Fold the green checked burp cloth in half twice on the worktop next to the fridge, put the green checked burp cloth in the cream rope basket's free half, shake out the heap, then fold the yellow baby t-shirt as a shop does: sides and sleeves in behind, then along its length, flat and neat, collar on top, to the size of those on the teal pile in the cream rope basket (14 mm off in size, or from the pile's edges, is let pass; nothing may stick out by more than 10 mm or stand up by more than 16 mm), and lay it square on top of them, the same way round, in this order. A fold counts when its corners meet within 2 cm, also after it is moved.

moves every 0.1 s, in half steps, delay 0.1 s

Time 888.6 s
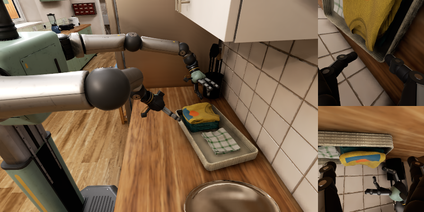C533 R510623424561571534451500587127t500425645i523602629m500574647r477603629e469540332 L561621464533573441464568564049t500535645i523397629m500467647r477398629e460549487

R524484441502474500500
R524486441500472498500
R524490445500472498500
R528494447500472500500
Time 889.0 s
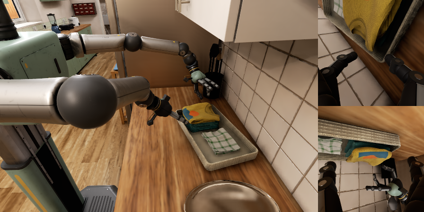C533 R515620412554571546435500576127t500425645i523602629m500574647r477603629e467535312 L561621464533573441464568564049t500535645i523397629m500467647r477398629e460549487

R531496448500472500500
R531498448502470500500e483498454
R533500450502470500500
R539500452500470500500
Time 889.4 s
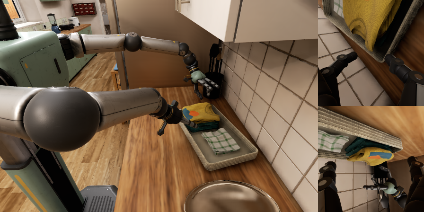C533 R522620401542571557420500560127t500425645i523602629m500574647r477603629e462535299 L561621464533573441464568564049t500535645i523397629m500467647r477398629e460549487

R541504455500470500500
R542508457500470500500
R546510459500470500500
R548510461500470500500
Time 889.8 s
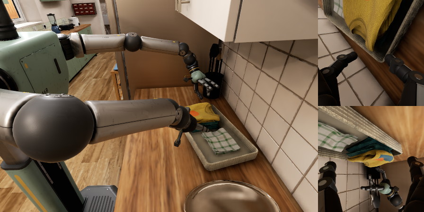C533 R531622391528571565408500540127t500425645i523602629m500574647r477603629e461536295 L561621464533573441464568564049t500535645i523397629m500467647r477398629e460549487

R546512465500470500500
R545512467500474500500
R537510474500478500500
R528508481500482500500
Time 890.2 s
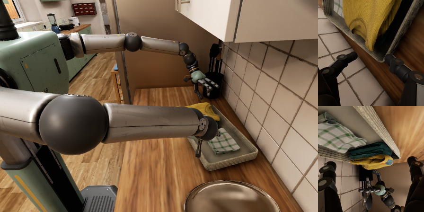C533 R541625384514571569402500520127t500425645i523602629m500574647r477603629e464539302 L561621464533573441464568564049t500535645i523397629m500467647r477398629e460549487

R519506488500488500500
R509502491500494498500
R501500494
hold
